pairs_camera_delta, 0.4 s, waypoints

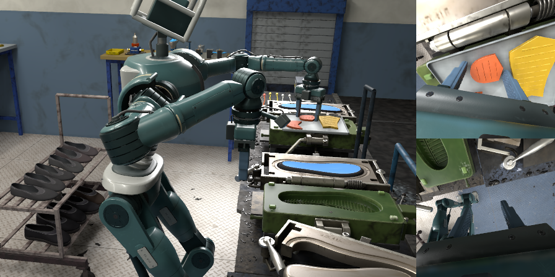R 85 73 1049, -2 94 35, -13 35 -93, 60. L 405 -92 1793, -3 93 36, 79 24 -56, 72. Base. Camera 743, 2 -93 -36

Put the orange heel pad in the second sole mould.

R: position x=+0 y=+0 z=+0 | L: position x=+0 y=+0 z=+0 rotation rx=+0.1 ry=+0.0 rz=-0.1 grip=-38
